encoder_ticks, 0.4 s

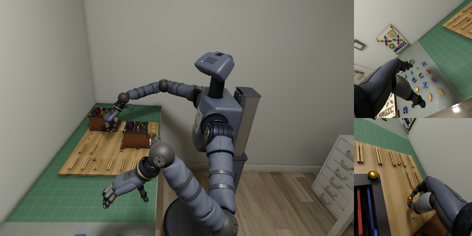R joints 84 48 -92 86 92 -44 -10, 629 -190 99, 4 3 -100, 70 71 5, 2, tips 15 35 124, 16 59 125, 7 44 63, -10 41 57, -22 41 51. L joints 6 61 36 121 70 -103 13, 407 455 245, 0 0 -100, -100 0 0, 96, tips 15 12 123, 21 -106 124, 4 -106 125, -13 -107 122, -28 -104 102. Torso joints 654. Base. Camera 306 902 784, -7 -88 -46, -100 4 7
3000,2591,1002,3026,3093,1550,1938,2,15,35,124,16,59,125,7,44,63,-10,41,57,-22,41,51,2116,2747,2452,3429,2839,873,2197,96,15,12,123,21,-106,124,4,-106,125,-13,-107,122,-28,-104,102,654,0,0,2048

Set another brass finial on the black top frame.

3053,2759,1039,3208,3109,1480,1964,0,16,46,120,17,47,121,7,45,63,-11,43,56,-21,41,51,2117,2747,2452,3430,2839,873,2197,96,15,12,123,21,-106,124,4,-106,125,-13,-107,122,-28,-104,102,654,0,0,2048
